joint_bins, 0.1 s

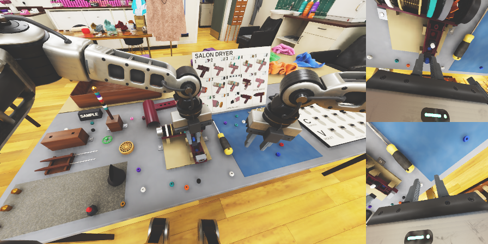R joints 108 61 -114 127 -88 78 78, 345 -230 111, 0 0 -100, -25 -97 0, 37. L joints 100 14 -106 101 -77 67 96, 367 -30 103, -8 -14 -99, 24 -96 12, 18. Torso joints 385. Base. Head 1 47. Camera 120 2 455, 68 2 -73, 2 -100 0

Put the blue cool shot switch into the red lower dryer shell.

128 129 128 128 128 128 128 85 125 124 126 125 125 125 130 0 128 128 128 128 128 128
